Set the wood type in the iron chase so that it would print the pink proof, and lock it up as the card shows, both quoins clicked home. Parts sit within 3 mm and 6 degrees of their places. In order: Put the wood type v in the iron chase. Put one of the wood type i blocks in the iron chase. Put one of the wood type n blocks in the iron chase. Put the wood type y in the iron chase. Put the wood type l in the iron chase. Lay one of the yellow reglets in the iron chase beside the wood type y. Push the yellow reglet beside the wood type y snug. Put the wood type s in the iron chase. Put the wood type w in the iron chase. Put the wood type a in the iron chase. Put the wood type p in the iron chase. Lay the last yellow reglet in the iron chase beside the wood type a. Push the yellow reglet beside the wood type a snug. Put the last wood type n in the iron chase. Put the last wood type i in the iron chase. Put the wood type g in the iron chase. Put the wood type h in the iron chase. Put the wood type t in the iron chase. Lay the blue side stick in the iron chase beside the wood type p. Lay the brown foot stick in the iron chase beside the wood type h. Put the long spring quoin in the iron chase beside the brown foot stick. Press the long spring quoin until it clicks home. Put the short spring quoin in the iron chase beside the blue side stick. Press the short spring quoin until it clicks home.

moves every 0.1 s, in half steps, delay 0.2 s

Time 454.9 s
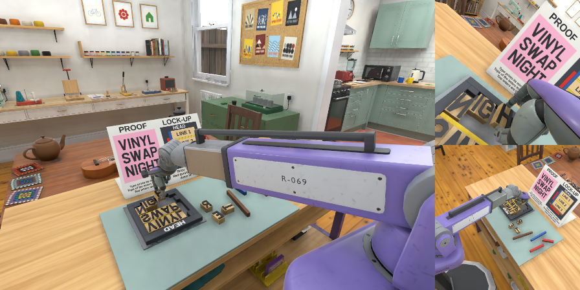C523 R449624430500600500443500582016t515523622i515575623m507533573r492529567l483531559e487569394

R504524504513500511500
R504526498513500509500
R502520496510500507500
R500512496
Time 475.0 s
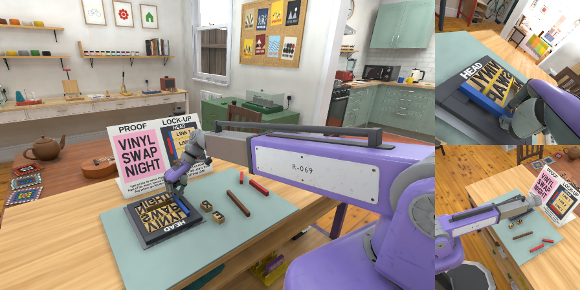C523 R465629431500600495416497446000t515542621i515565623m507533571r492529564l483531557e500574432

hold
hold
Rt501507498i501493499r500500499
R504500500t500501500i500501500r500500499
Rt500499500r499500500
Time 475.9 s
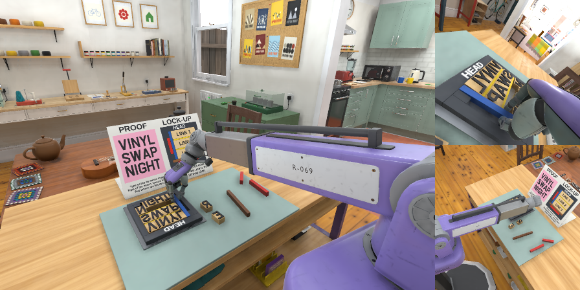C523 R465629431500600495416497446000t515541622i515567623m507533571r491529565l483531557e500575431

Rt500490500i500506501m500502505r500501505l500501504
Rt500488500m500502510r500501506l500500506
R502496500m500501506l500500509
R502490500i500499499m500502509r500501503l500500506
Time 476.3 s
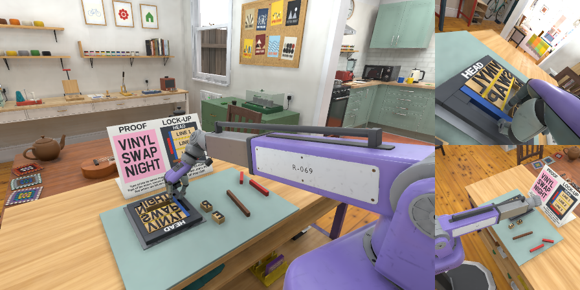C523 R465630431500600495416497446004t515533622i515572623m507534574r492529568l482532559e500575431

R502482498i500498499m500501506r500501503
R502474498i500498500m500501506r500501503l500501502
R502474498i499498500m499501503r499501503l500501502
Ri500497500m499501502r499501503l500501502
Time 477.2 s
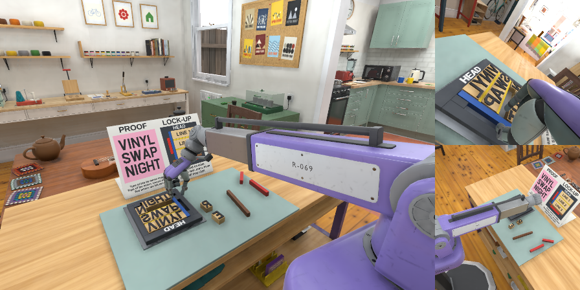C523 R465625431500600495416498446010t515527622i515569623m506536586r492532577l482533568e500571431

R540478503500502500500l500500501
R572480505502506500500
R600488508502508500500
R620496510504508500500
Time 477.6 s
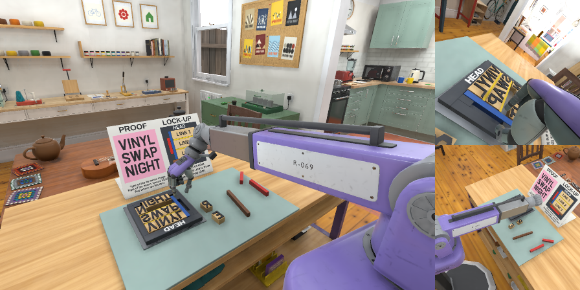C523 R470623431500600495415498447014t515524622i516570623m506536586r492532578l482532570e504569431

R626498510504508500500
R628500510504508500500
R626500510502508498500
R618504510502508498500
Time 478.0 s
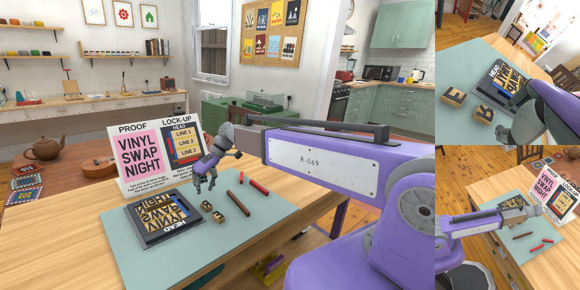C523 R493622433499600498412498452014t515524622i516570623m506536586r492532578l482532570e524568429

R604510509502508498500
R578512507
R554508505502504498500
R528504502
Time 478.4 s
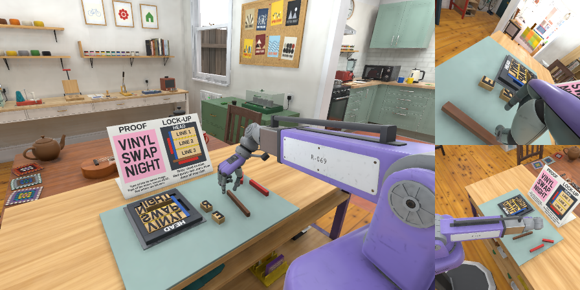C523 R516623435499600499410499457014t515524622i516570623m506536586r492532578l482532570e545568427

R512502501500500498500
hold
hold
R500498498
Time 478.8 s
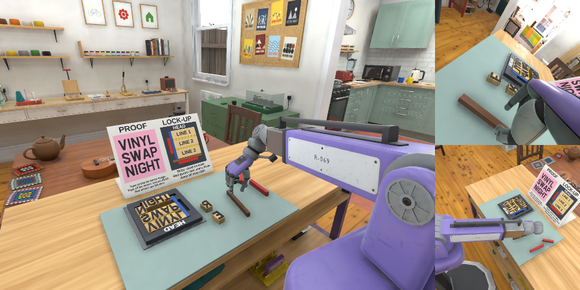C523 R521624436500600500409500458014t515524622i516570623m506536586r492532578l482532570e551569427

hold
hold
R500498498
hold
hold
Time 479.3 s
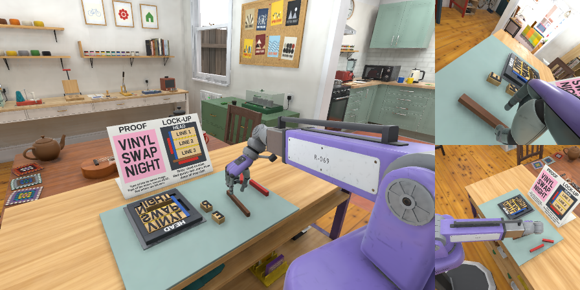C523 R521624436500600500409500458014t515524622i516570623m506536586r492532578l482532570e551569427

R500500500
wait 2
R507514488t500503500
R511528481t500505500i499498500
R509534483
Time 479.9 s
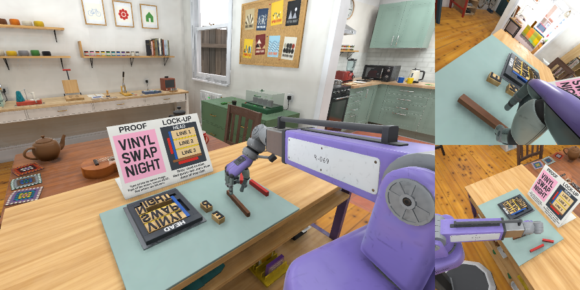C523 R521625435500600500409500458014t515524622i516570623m506536586r492532578l482532570e550569427

R505528492t500504500i500497500
R502520498t500503501i500496500
R500514500t500503501i501496500
R500506500t500504500i501496499
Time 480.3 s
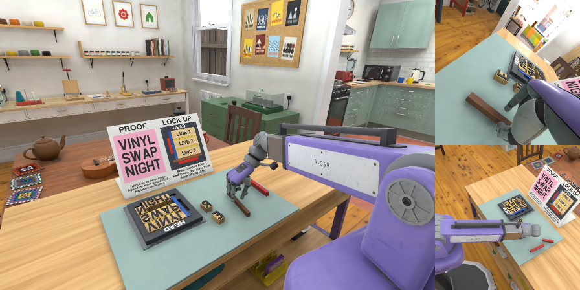C523 R522631433500600500409500458007t515530622i515568623m506536586r492532578l482532570e552574425

R500504500t500505499i501496499
Rt500505500i500499500
Rt500504500i499503501
R502498498t500503500i499502500
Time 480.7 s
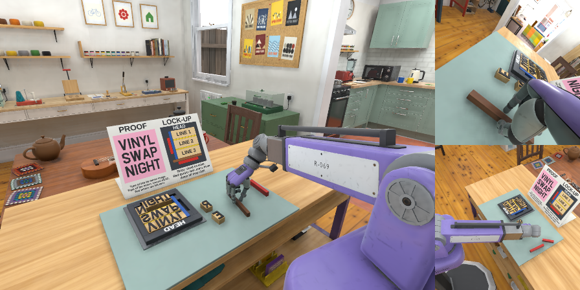C523 R522633433500600500409500458000t515534622i516562622m506536586r492532578l482532570e552576425

Rt500504500i500498500
Rt500505500i500498500
Rt500502500i500499500
Rt500504498
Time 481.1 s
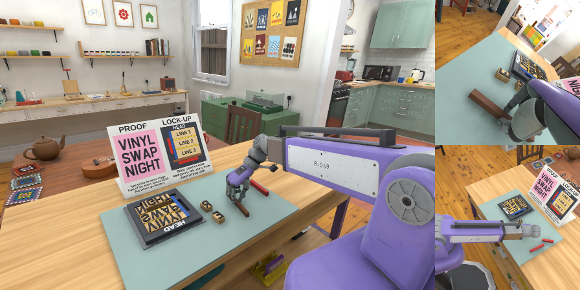C523 R522633433500600500409500458000t515538622i515564622m506536586r492532578l482532570e552576425

Rt501510495i501493498m501498496r500499496l501499497
Rt502514493i502487497
Rm501498496r500499496l502499496
Rt501512495m500498496r500499496l502500496
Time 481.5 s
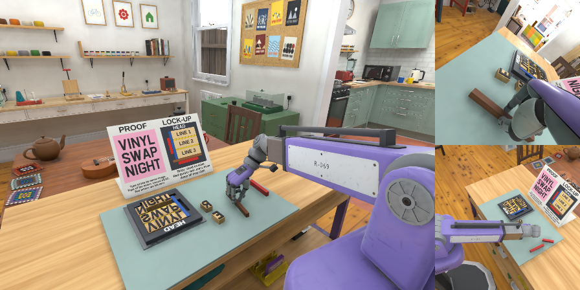C523 R522633433500600500409500458000t516540621i515564622m506536585r492531576l482532569e552576425

Rm500498496r500499496l502500496
Rm500498496r500499496l501499496
R502488500m500498496r500499496l500499496
R502468500m500499496r500499496l500499496
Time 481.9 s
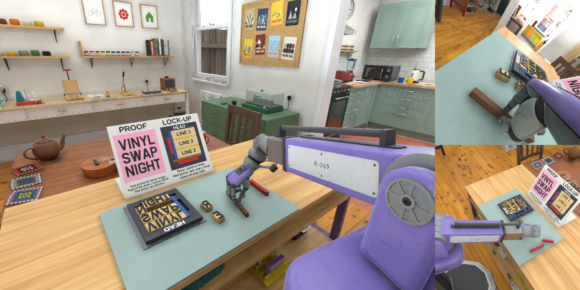C523 R522633433500600500409500458000t516541621i516563622m506535582r492530572l484531563e552576425

R480452501500512500500t500511495m500499496r500499496
R444444500500530500500m500499496r500499496l501501498
R408456502500546500500m500499496r500500496
R382474502500560500500m501499496l500501499
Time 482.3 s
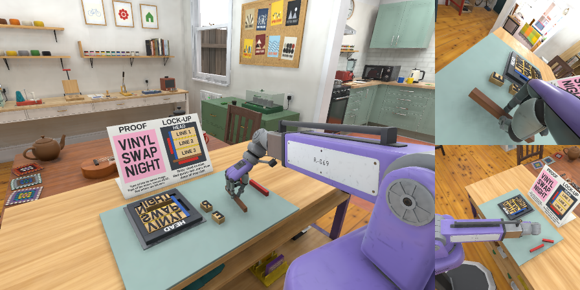C523 R519626433500600500407500463000t515540621i516563622m506534579r492529568l483530559e551571424

R368492504502568500500m501499496r499500497
R362498503502570502500m500499496r499500497
R364498503502568502500m500499496
R364498503502570502500
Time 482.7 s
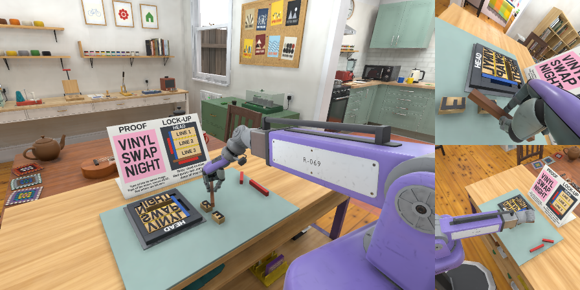C523 R495622434502600499400502504000t515540621i516563622m507533574r492529565l483531557e535566416

R364498503504570502500
R364498503504570502500
R369502504504566504500
R382510502504560504500
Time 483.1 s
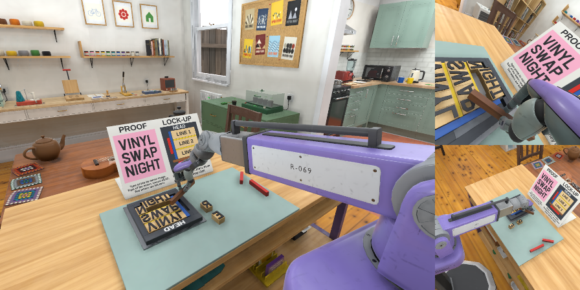C523 R467622435502600499413502550000t515540621i516563622m507532571r492529564l483531557e511566407

R408512502504548502500
R436512502502534500500
R464508502502520500500t502511496m500501499l501500500
hold
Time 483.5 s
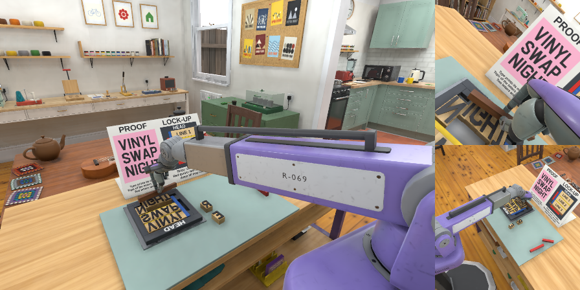C523 R445624435500600500438501579000t515540621i516563622m507532571r492529564l483531557e486568400

R498498500
hold
hold
R504504498507502508500
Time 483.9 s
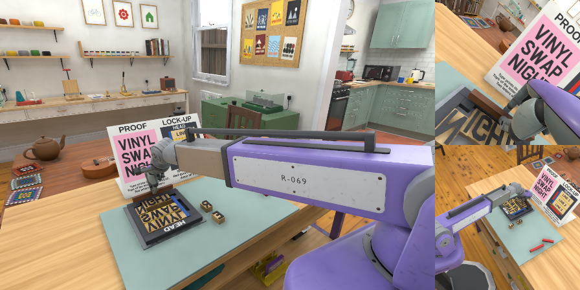C523 R442625436500600500443500582000t515540621i516563622m507533570r492529564l483531556e480570399

R508510497513504515500
R508512495511504513500
R506508494
R506504492
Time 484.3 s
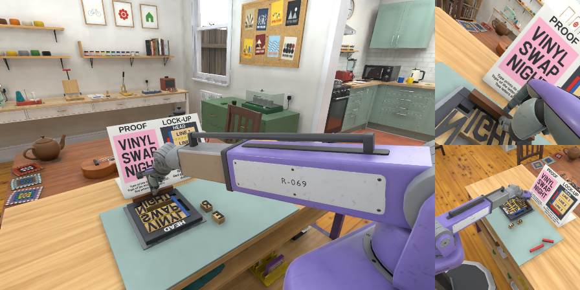C523 R442626435494600506444492583000t515540621i516563622m507533570r492529564l483531556e482572397

R511500487
R513498483
R513496483
R515498483
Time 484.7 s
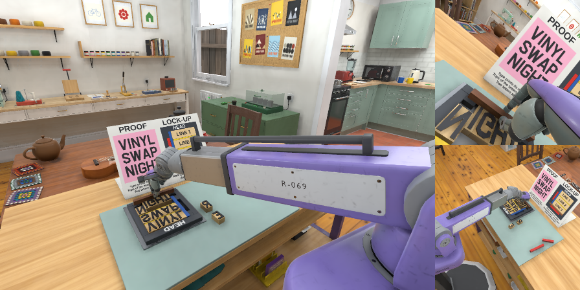C523 R444628433493600507445491583000t515540621i516563622m507533570r492529564l483531556e484574394

R515498483
R513498485
R509498491498500500500
R502498500492500494500
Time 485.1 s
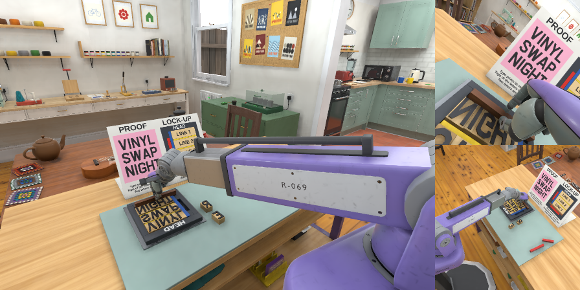C523 R446628430493600507445491583000t515540621i516563622m507533570r492529564l483531556e487574391

R496498506487500485500
R494500508483500481500t502510496i502486496
R494500506483498483500
R496498502489498489500
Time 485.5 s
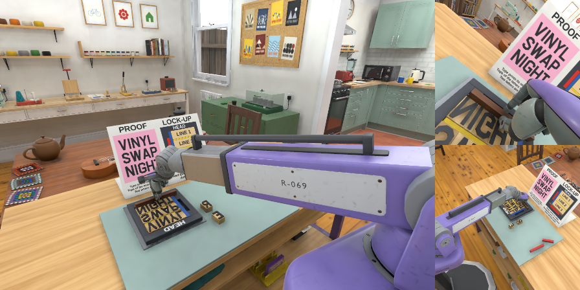C523 R446628430500600501445499583000t515541621i516563622m507533570r492529564l483531556e485573392

R496498498494500498500i502488497
R498498496496502504500
R502498498495502508500
hold
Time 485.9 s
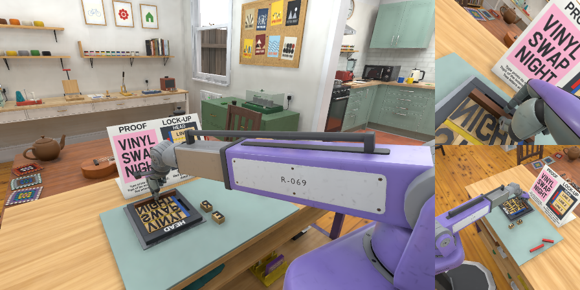C523 R445628430506600494444508583000t515540621i516563622m507533570r492529564l483531556e480570397

R502498500498500504500
hold
hold
hold
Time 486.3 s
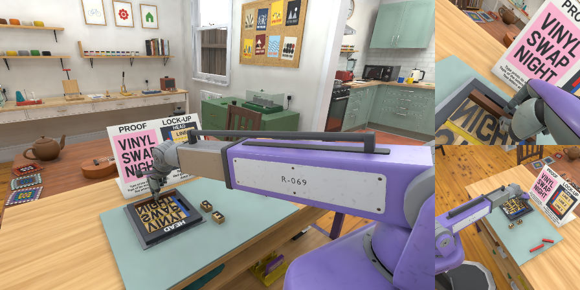C523 R445628430502600491445508583000t515540621i516563622m507533570r492529564l483531556e482571398

Rt501506498i501494499r500500499
R504498500t501500500i500499500r500500501l500500501
R504498500500500502500t500499500i500501500r499500500l499500500
Rt500499500r500500499l501500500
Rt500499500i500501500r500500499l501500500
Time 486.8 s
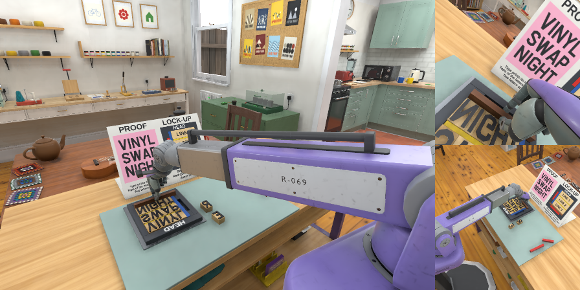C523 R445628430502600491445508583000t515539622i516564622m507533570r492529565l483531556e482571398

Rt500499500i500501500
Rt500498500i500502500
Rt500498500m500500502r500500501l500500502
Rt500494500i500502500m500502505r500501507l500501505
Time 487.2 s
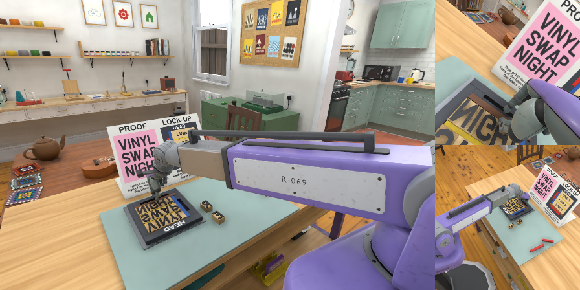C523 R445628430501600491445508583000t515538622i516565622m507533570r492529564l483531556e482571398

R504498500t500493500i499502500m499501510r500501506l500499507
Rt500494500m499500509l500501507
Rm499502509r500501503l500500505
Rt500498500i500499500m500502507r500501503
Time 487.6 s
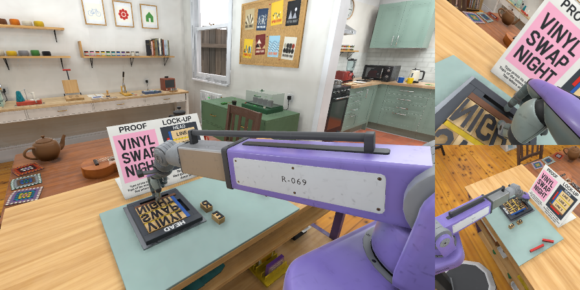C523 R445628430501600491445508583004t515531622i515568622m507534578r492529570l483531562e482571398

Ri500498500m500501503r499501503l500501502
Rm500501503r499501503l500501502
R502492500t500494500i500505500r499501503l500501502
R504474500l500501502
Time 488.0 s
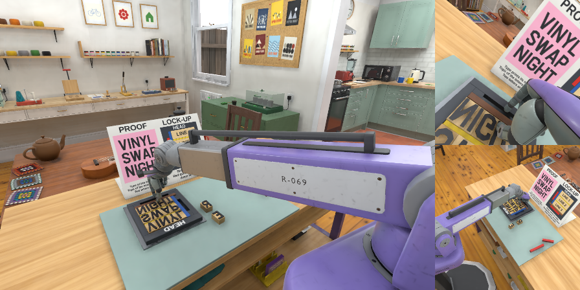C523 R446628430501600491445508583007t515529622i515567622m506535585r492531574l482531566e482571398

R520462505500492500500r500500502l500501502
R559468518502474500500l500500502
R598482528502460500500
R618490534502450502500l500500503
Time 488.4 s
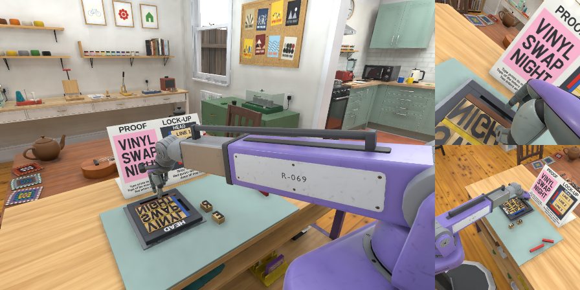C523 R448623431502600491441508581015t515524622i515572622m506536587r491531577l482533568e484567398

R624494536502446502500l500500502
R624498538502446502500
R624500538502446502500
R626500538502446502500
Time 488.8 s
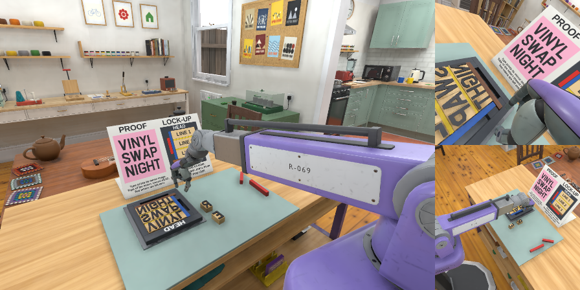C523 R471622438503600494417506556016t515523622i515572622m506536587r491531578l482532570e507566407

R626498536502446500500
R626500536502446500500
R624500536502446502500
R626500538500446502500
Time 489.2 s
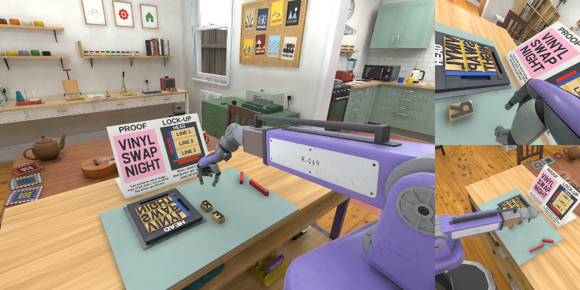C523 R496622446503600498403504522016t515523622i515572622m506536587r491531578l482532570e530566420

R624500538500446500500
R624500538500446500500
R620502536500448500500
R610506533498452500500
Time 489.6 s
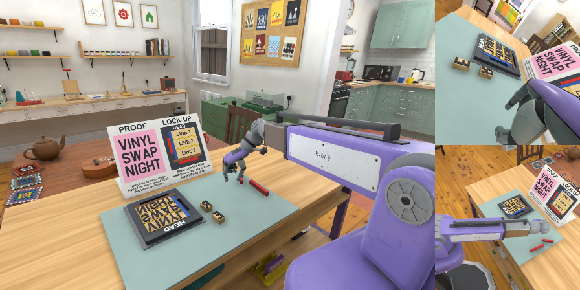C523 R521622453501600500401501485016t515523622i515572622m506536587r491531578l482532570e550567435

R592510528498460498500
R569510520498470498500
R543506513498480498500
R522502505
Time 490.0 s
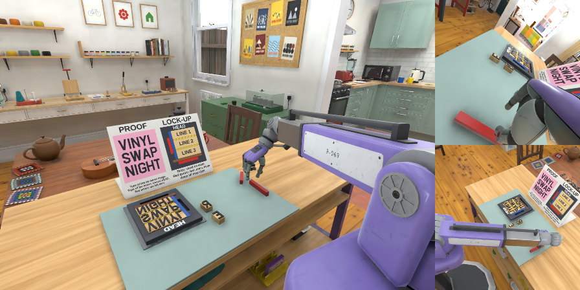C523 R541623460499600500411499455016t515523622i515572622m506536587r491531578l482532570e566568449

hold
hold
hold
hold
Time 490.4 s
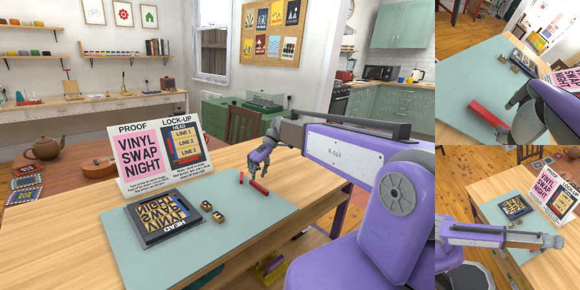C523 R545624461500600500414499450016t515523622i515572622m506536587r491531578l482532570e570569454

hold
R500500498
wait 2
R505514488i500502500
R509530481502500500500t500504500i500499500
R509534483
R505528492t500504500
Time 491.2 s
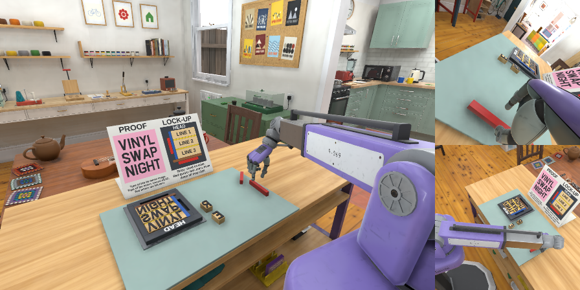C523 R545625460500600500414500450016t515523622i515572622m506536587r491531578l482532570e569570453

R502520498t500504500i500498500
R502514498
R500508498t500503500
Rt500503500
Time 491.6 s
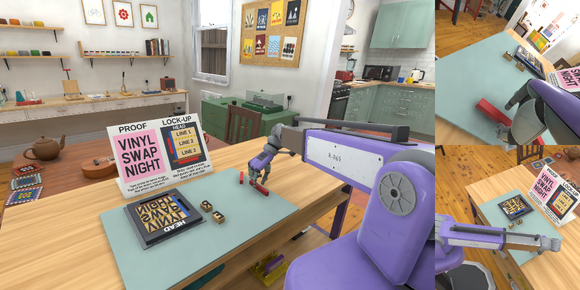C523 R546631458500600500414500450011t515528622i515571623m506536587r491531578l482532570e570575451

R500500500t500503500
Rt500503500
Rt500503500
Rt500503500
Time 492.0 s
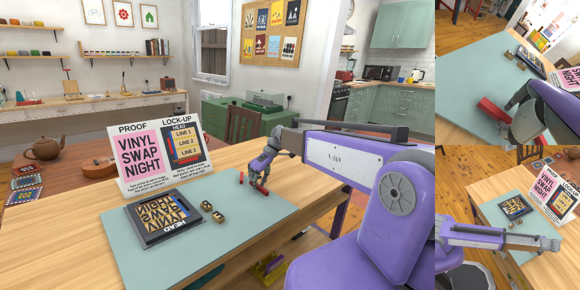C523 R546633458500600500414500450006t515532622i515570623m506536587r491531578l482532570e570576451

Rt500503500
Rt500498500
Rt500502499m500500499r500500499
Rt501507497i501495499m500499497r500499496l501500498
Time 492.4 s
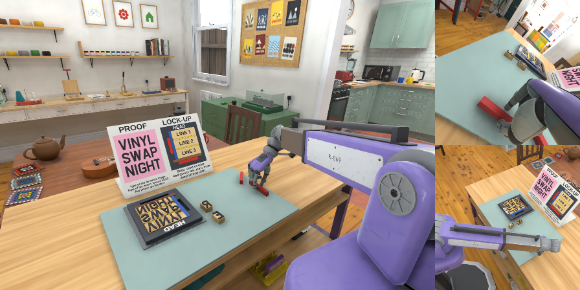C523 R547633458500600500414500450003t515535622i515570623m506536587r491531578l482532570e570576451

Rt501513495i501489498m500498496l502499496
Rt499499501i499503501m500500501r500500501l500500501
Rt499496502i499506501r500501502
Rt500501500i500499500m500501500r500500499l500501501
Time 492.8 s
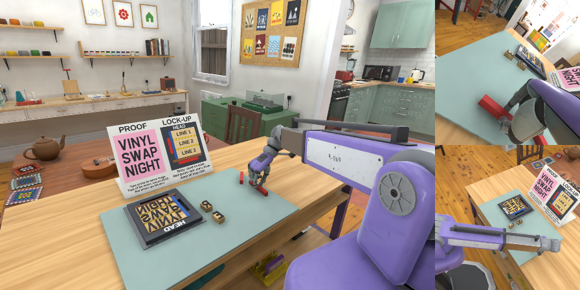C523 R546633458500600500414500450000t516539620i516566622m506535584r491531576l482531567e570576451

Rt502512496i502487498m500498496r500499496l502500497
Rt502515495i502484497
Rm500498496r500499496l502499496
Rm500498496r500499496l501499496
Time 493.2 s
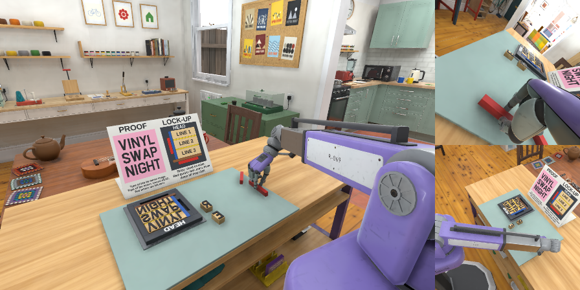C523 R546633458500600500414500450000t516540620i516565623m506535583r491531576l483532567e570576451

Rt501512495m500499496r500499496l501499496
Rm500499496r500499496l501499496
Rm501499496r500499496l501500496
Rm501499496r500499496
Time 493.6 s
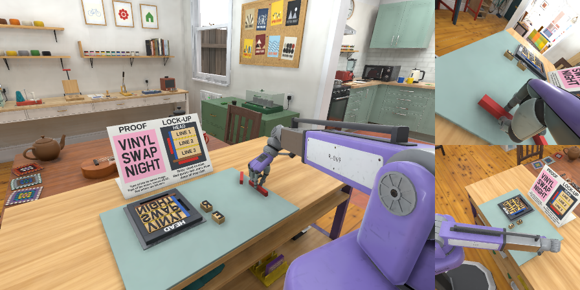C523 R546633458500600500414500450000t516540621i516565622m506534580r492529572l483530562e570576451

R502492498m500499496r500499496
R502474498m500499496r500500496l500501498
R490458495500504500500m500499496r500500496
R455448489500518500500m500499496
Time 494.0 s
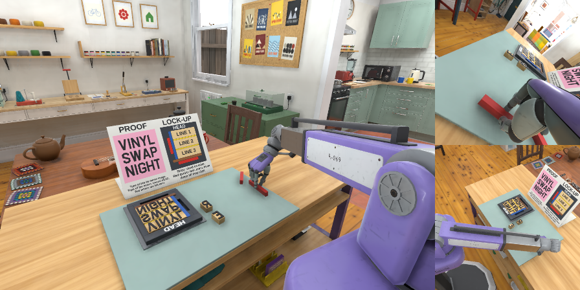C523 R547632458500600500414500450000t515540621i516565623m507533576r492528568l484530558e570576451

R417452479500534500500
R390468473500546500500m500500497r500501497
R376488468500552502500
R370498468500554502500
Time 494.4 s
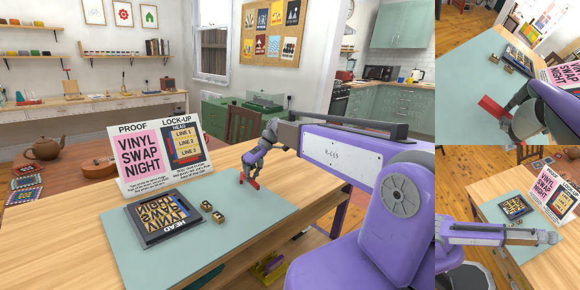C523 R535623455501600500407501464000t515540621i516565623m507532572r492528565l483531556e565568446

R368498468502554502500
R368498468502556502500
R370498466502556502500
R370500466502554502500
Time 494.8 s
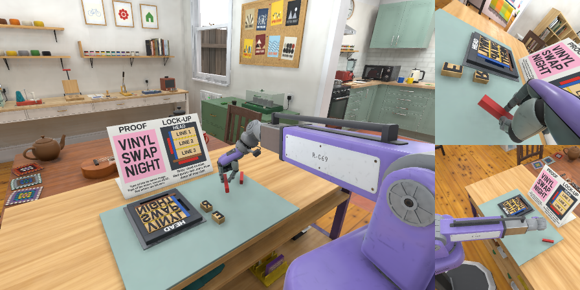C523 R509622449501600500400501501000t515540621i516565623m507532570r492529564l483531556e546567432

R370498468502554502500
R370498468502554502500
R368498468502556502500
R368500468502556502500
